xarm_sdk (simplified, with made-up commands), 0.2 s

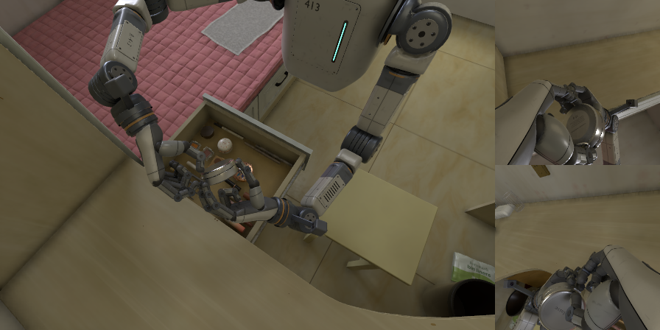R 519 -20 972, -37 78 -52, 92 24 -29, 6, tips 17 32 106, 18 62 108, 6 43 74, -10 40 66, -21 39 60. L 491 5 959, -28 -76 59, -95 29 -8, 65, tips 15 -8 124, 24 -87 126, 5 -88 125, -10 -43 55, -22 -42 51. Camera 596 163 1398, -31 -27 -91, -56 82 -6
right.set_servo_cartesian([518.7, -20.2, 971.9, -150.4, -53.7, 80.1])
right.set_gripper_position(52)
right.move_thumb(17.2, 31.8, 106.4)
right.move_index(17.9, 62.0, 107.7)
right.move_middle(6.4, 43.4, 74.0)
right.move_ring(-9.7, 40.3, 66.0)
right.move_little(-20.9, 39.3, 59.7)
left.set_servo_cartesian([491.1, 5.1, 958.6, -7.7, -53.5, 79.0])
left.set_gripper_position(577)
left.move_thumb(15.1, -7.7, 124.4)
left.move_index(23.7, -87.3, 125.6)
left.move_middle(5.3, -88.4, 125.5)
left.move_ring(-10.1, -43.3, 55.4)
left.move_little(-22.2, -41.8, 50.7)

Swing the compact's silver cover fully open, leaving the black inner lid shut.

right.set_servo_cartesian([517.3, -19.5, 967.9, -150.4, -53.6, 80.1])
right.set_gripper_position(55)
right.move_thumb(17.1, 31.9, 105.9)
right.move_index(17.6, 62.1, 107.7)
right.move_middle(6.3, 43.4, 74.1)
right.move_ring(-9.9, 40.4, 65.5)
right.move_little(-20.6, 39.4, 59.8)
left.set_servo_cartesian([491.0, 5.0, 958.9, -7.7, -53.4, 79.0])
left.set_gripper_position(449)
left.move_thumb(17.8, -46.2, 117.2)
left.move_index(21.8, -66.5, 123.7)
left.move_middle(5.5, -67.3, 121.5)
left.move_ring(-10.2, -43.6, 55.3)
left.move_little(-21.9, -41.8, 50.6)
